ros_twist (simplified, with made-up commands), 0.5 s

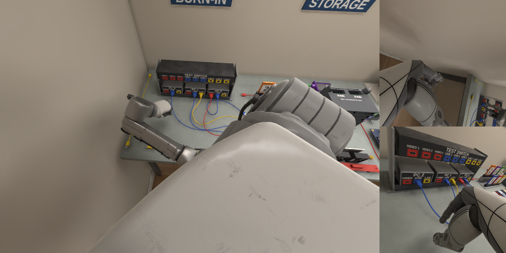R 533 -303 87, 22 -6 -97, -17 -99 2, 11, tips 15 31 134, 17 70 135, 7 47 80, -11 43 71. L 206 228 51, 33 -93 16, -67 -11 74, 104, tips 9 10 133, 25 -112 135, 6 -113 135, -11 -113 131. Base. Head -47 59. Camera 99 -48 751, 36 -38 -85, -73 -69 0

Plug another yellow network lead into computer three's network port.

right_twist: {linear: {x: -0.069, y: 0.121, z: -0.013}, angular: {x: 0.01, y: -0.01, z: 0.69}}
right_gripper: {position: 0.011}
right_thumb: {thumb_x: 0.000, thumb_y: 0.000, thumb_z: 0.000}
right_index: {index_x: 0.000, index_y: 0.000, index_z: 0.000}
right_middle: {middle_x: 0.000, middle_y: 0.000, middle_z: 0.000}
right_ring: {ring_x: 0.000, ring_y: 0.000, ring_z: 0.000}
left_twist: {linear: {x: 0.000, y: 0.000, z: 0.000}, angular: {x: 0.00, y: 0.00, z: 0.00}}
left_gripper: {position: 0.104}
left_thumb: {thumb_x: 0.000, thumb_y: 0.000, thumb_z: 0.000}
left_index: {index_x: 0.000, index_y: 0.000, index_z: 0.000}
left_middle: {middle_x: 0.000, middle_y: 0.000, middle_z: 0.000}
left_ring: {ring_x: 0.000, ring_y: 0.000, ring_z: 0.000}
cmd_vel: {linear: {x: 0.000, y: 0.000}, angular: {z: 0.000}}
head: {pan: 0.00, tilt: 0.00}
